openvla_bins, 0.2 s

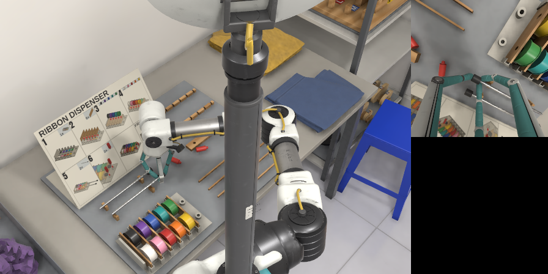R -156 133 1739, 0 66 75, -69 54 -48, 18, tips 0 -24 200, 10 5 199, -10 5 199. Base. Camera 1449, 0 -66 -75

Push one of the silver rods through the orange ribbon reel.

160 117 134 128 128 128 4 128 128 128 128 128 128 128 128 128 128 128 128
